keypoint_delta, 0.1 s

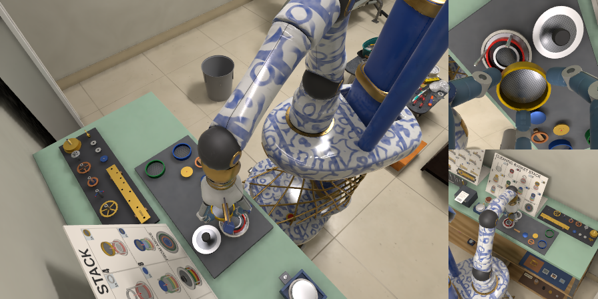R -21 635 265, -1 100 0, -93 -1 36, 54, tips 0 -34 146, 30 18 146, -31 18 147. Camera 737, -2 83 56, 100 3 0

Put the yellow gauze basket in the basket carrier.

R523502494488499506515500496t500505499i494496499m506496498
